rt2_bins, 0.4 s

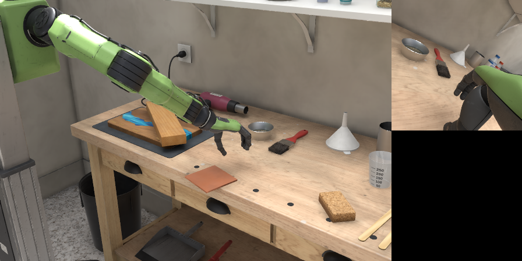R 411 -556 69, 21 -13 -97, 82 -53 24, 54, tips 15 12 124, 21 82 125, 4 82 125, -12 82 122. Camera -652 -1380 739, 67 62 -41, 67 -74 -4

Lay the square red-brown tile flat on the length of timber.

0 129 123 123 135 135 182 111 128 128 128 128 128 128 128 128 128 128 128 128
